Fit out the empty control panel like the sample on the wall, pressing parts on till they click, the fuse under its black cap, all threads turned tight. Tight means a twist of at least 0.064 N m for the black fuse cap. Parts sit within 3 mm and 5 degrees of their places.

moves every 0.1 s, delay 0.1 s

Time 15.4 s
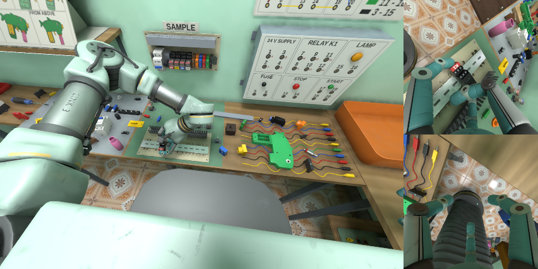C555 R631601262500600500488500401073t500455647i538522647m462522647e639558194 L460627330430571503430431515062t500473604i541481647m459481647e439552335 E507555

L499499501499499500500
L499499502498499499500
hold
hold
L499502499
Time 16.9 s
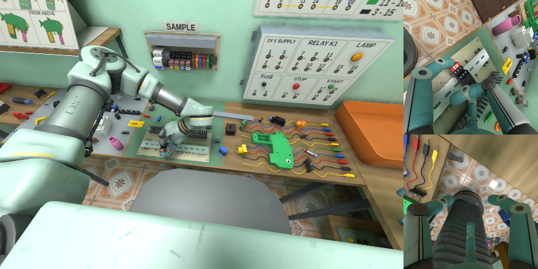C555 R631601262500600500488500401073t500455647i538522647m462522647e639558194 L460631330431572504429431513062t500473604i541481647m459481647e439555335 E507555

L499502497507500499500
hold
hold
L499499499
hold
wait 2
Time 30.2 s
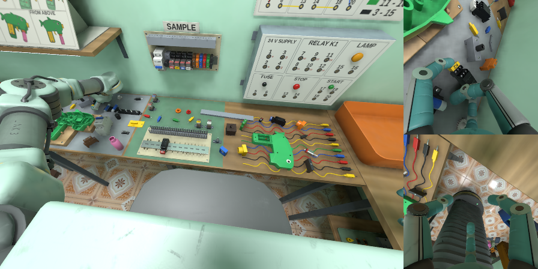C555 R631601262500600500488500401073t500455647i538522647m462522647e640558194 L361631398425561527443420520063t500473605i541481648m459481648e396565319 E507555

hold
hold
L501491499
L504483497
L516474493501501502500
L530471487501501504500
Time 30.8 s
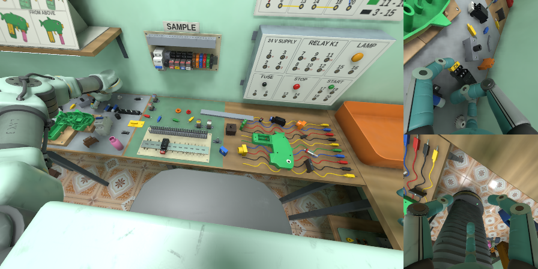C555 R631601262500600500488500401073t500455647i538522647m462522647e640558194 L362628397425561527443420520063t500473606i541481648m459481648e396563318 E507555

Re501499502 L546471480502501507500e502470503
L554474474503500508500e513465509
L557477468502499506500e517463510
L556480463500497502500
L555484460498496499500
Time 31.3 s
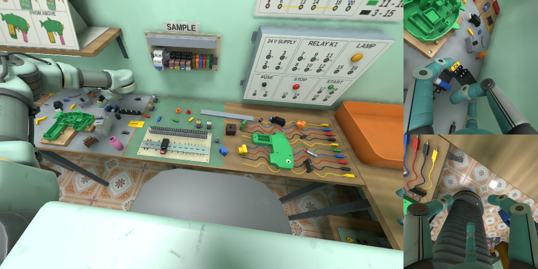C555 R631601262500600500488500401073t500455647i538522647m462522647e640559194 L385615386420553530450415518063t500473606i541481648m459481648e398546320 E507555

L556489459498495498500
L557493459497494498500
L557496460497494498500
L558497460497494498500
L558498460497494497500
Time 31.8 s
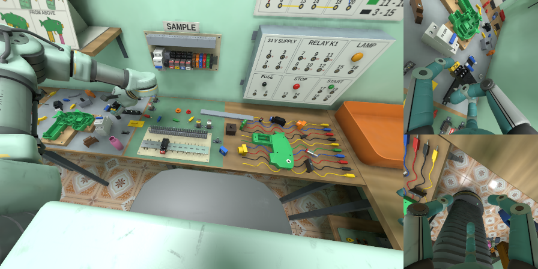C555 R631601262500600500488500401073t500455647i538522647m462522647e640559194 L411612368420556522447417517063t500473606i541481648m459481648e408539325 E507555

L558498459497494498500e542491516
L557499459497494498500e546495516
L558498459497494498500e549492514
L558499459497494498500e548496512
L558499459497495498500
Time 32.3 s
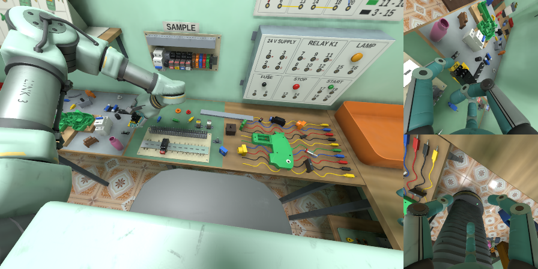C555 R631601262500600500488500401073t500455647i538522647m462522647e639559194 L437612350420559513443419515063t500473606i541481648m459481648e428536331 E507555

L557501459497495498500
L555503461497496498500e551508507
L552506463496496498500e549511505
L545510468497497499500e543516504
L535514474497497499500
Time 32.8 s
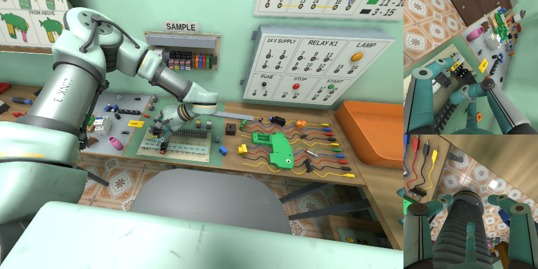C555 R631601262500600500488500401073t500455647i538522647m462522647e639559194 L461614333421561506440421516063t500473606i541481648m459481648e449539334 E507555

L520516484
L508515492
L501510498
L499504499
hold
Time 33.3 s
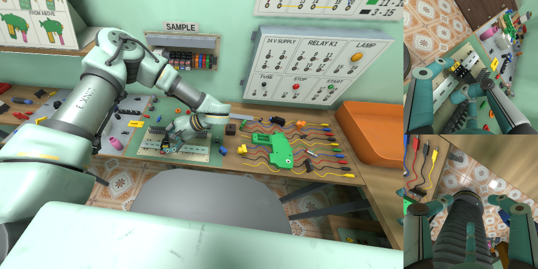C555 R631601262500600500488500401073t500455647i538522647m462522647e639559194 L467620329421561504440422516063t500473606i541481648m459481648e454546335 E507555

hold
hold
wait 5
L498499500
hold
hold
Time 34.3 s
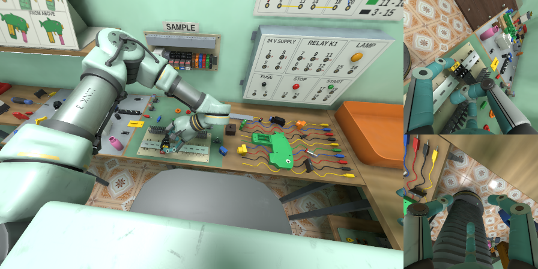C555 R631601262500600500488500401073t500455647i538522647m462522647e639559194 L466620329421562504440422516063t500473606i541481648m459481648e453546335 E507555

hold
L499500500501499500500
L498503502
L498513502
L498522501
L499519499
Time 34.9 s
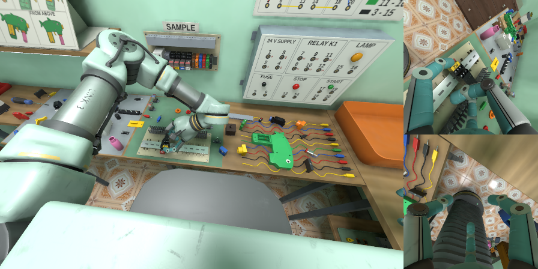C555 R631601262500600500488500401073t500455647i538522647m462522647e639559194 L466623330421561503440422515063t500473606i541481648m459481648e454550335 E507555

L499510499
hold
hold
hold
L500500499500500499500
L501501499
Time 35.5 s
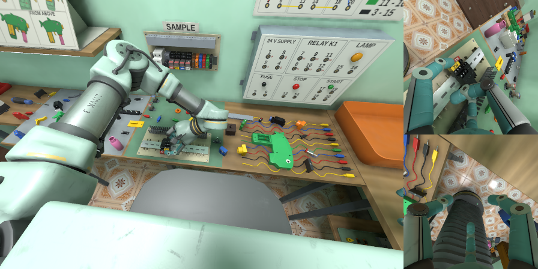C555 R631601262500600500488500401073t500455647i538522647m462522647e639559194 L466627330421561503440422515063t500473606i541481648m459481648e454552335 E507555

L501503498
L500505498
L499506499
L499505499
hold
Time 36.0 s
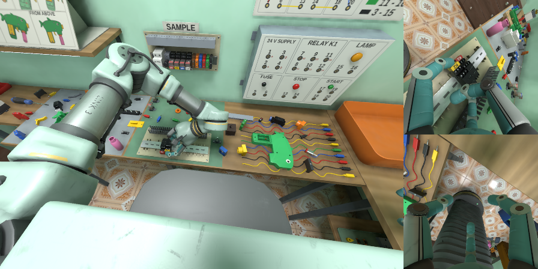C555 R631601262500600500488500401073t500455647i538522647m462522647e639559194 L467629330422562503439422515063t500473606i541481648m459481648e454554335 E507555

L499501497501500499500
L498501496504500499500
L498501496507500499500
L499501496508500499500
L499501497507500499500
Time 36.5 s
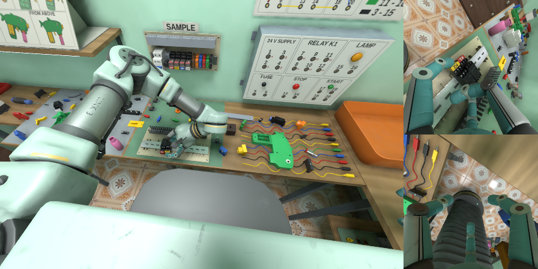C555 R631601262500600500488500401073t500455647i538522647m462522647e639559194 L466630329422562507438422511063t500473606i541481648m459481648e454555335 E507555

L499501498505500499500
hold
hold
hold
hold
Li510494500m490494500
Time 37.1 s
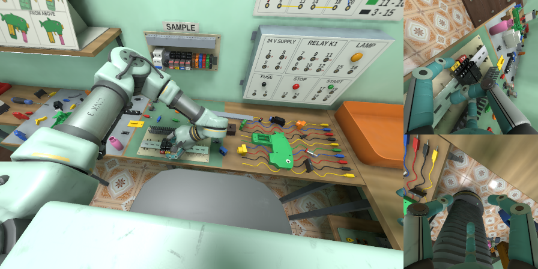C555 R631601262500600500488500401073t500455647i538522647m462522647e639559194 L466631329423563510438422506063t500473606i541481648m459481648e454556335 E507555

Li518489499m481489499
Li521488498m479488498
Li513491498m488492498
Li499498499m499496498
Li492502500m504498498
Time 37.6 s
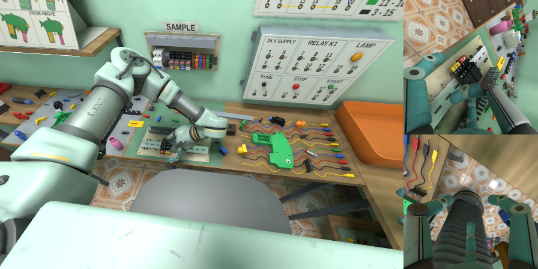C555 R631601262500600500488500401073t500455647i538522647m462522647e639559194 L466631329423563510438422507088t500473606i560470647m445472648e454556336 E507555

Lt500500499i492504501m507500498
Li495503501m508503499
Lt500500499m504503500
Li498499500m499501501
Lm497499501
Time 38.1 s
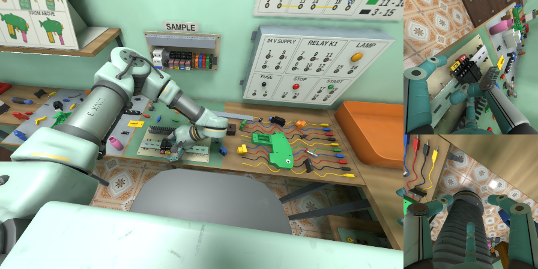C555 R631601262500600500488500401073t500455647i538522647m462522647e639559194 L466631329423563510438422506077t500473604i551473647m452473647e454556335 E507555

Lt500500501
Li500499499m498498500
L499498499
L499489499
L499480499500500498500t500500498
L498475500498500488500
L497478500496500476500
